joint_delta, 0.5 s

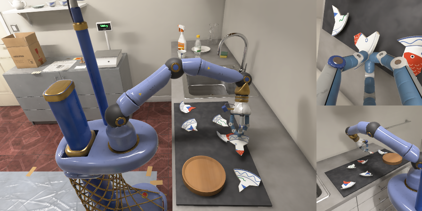R joints -30 56 -36 61 -3 78 -74, 622 -3 103, -9 -54 -84, 14 83 -55, 2, tips 0 -11 147, 6 5 145, -7 5 145. Torso joints 579. Base. Camera 325 -695 767, -9 81 -57, 100 5 -7

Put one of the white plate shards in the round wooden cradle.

R499501500499500501501498t500509496i494495496m506496496 B500439500
